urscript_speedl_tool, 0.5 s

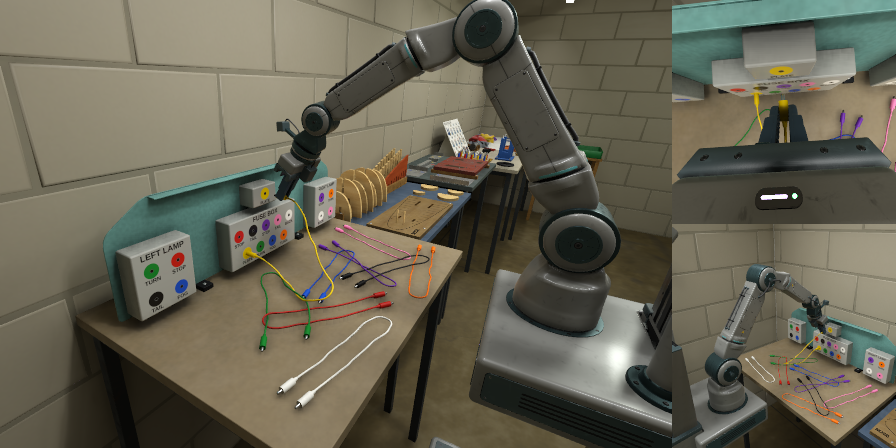R -123 276 882, -42 87 26, 52 0 86, 12. Base. Camera 492, 2 37 93, 100 -4 0

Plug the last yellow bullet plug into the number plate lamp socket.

speedl(in_tool([0.005, -0.001, 0.002, 0.00, 0.00, 0.00]), a=5)
rq_move(255)
set_base([0.000, 0.000, 0.000])
